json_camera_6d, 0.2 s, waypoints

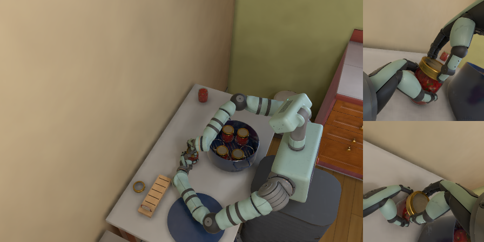R 60 164 1717, 4 66 75, -41 -68 61, 58, tips 12 4 105, 18 75 106, 3 75 105. L 64 197 1755, 74 -26 62, 63 57 -52, 60, tips 13 -6 105, 18 -78 106, 3 -78 105. Base. Camera 2345, -4 -65 -76
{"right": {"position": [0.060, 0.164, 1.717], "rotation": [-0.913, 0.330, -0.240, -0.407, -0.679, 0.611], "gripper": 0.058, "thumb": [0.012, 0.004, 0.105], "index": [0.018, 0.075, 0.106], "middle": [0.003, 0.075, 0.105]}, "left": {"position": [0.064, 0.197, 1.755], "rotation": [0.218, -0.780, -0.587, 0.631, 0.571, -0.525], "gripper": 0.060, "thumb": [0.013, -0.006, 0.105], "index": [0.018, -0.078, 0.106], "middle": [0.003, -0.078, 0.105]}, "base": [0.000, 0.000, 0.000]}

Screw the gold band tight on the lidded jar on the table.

{"right": {"position": [0.060, 0.163, 1.717], "rotation": [-0.948, 0.263, -0.181, -0.318, -0.714, 0.624], "gripper": 0.044, "thumb": [0.014, 0.011, 0.105], "index": [0.018, 0.071, 0.105], "middle": [0.003, 0.073, 0.105]}, "left": {"position": [0.064, 0.197, 1.755], "rotation": [0.232, -0.777, -0.585, 0.629, 0.579, -0.519], "gripper": 0.045, "thumb": [0.013, -0.031, 0.101], "index": [0.017, -0.064, 0.106], "middle": [0.003, -0.068, 0.104]}, "base": [0.000, 0.000, 0.000]}
